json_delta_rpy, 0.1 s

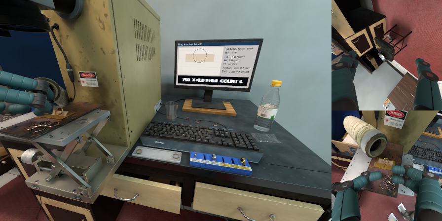R 507 22 962, 54 -53 -65, -57 -81 18, 19, tips 0 -19 129, 12 17 130, -12 17 130. L 94 322 613, 82 -8 -57, -41 60 -68, 126, tips 0 75 145, 12 -74 147, -12 -74 147. Base. Head -34 23. Camera 184 -52 1054, 76 -52 -39, -57 -82 0

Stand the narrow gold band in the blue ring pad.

{"right": {"position": {"x": 7.7, "y": -5.6, "z": -4.2}, "rotation": {"roll": 0.8, "pitch": 2.4, "yaw": -0.3}}}
